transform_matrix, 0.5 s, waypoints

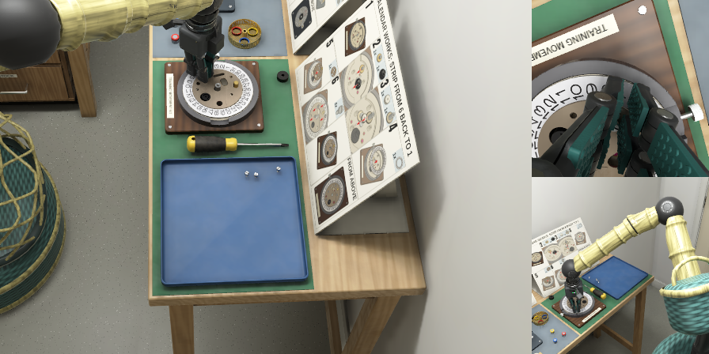R 680 -216 55, -1 1 -100, 73 69 0, 8. Camera 477 -1299 1396, 18 50 -85, 97 -23 7
matrix: -0.685 0.728 -0.011 0.680 0.728 0.685 0.007 -0.216 0.013 -0.003 -1.000 0.055; gripper: 0.008

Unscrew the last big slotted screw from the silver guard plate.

matrix: -0.993 -0.116 -0.024 0.674 -0.116 0.993 -0.002 -0.230 0.025 0.001 -1.000 0.054; gripper: 0.000
